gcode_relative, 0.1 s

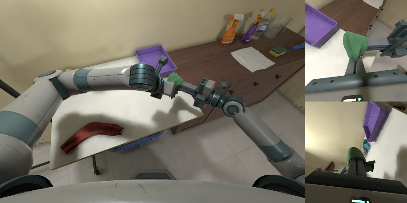R 539 -95 983, 56 83 -10, -14 -3 -99, 4. L 507 -92 940, 37 -47 -80, -50 -83 25, 5. Base. Head 0 56. Camera 126 -1 1444, 56 0 -83, 0 -100 0

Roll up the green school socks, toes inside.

T1 G91 G1 X0.3 Y0.1 Z-0.1 A2.1 B3.1 C-0.4 S0.5
T2 G91 G1 X-0.1 Y0.1 Z1.4 A0.2 B0.7 C-0.2 S0.0
